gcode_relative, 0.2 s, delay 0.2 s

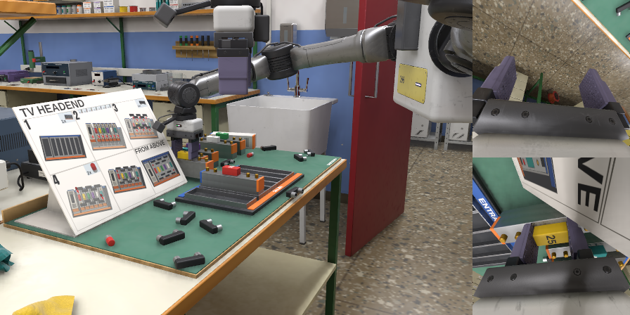R 646 -243 86, 0 0 -100, 91 -42 0, 43. L 454 391 352, 0 0 -100, 0 -100 0, 94. Base. Camera 409 1081 417, 6 -97 -25, -100 -7 -1

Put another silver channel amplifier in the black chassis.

T1 G91 G1 X-40.0 Y22.6 Z13.5 A0.8 B0.8 C0.0 S33.4
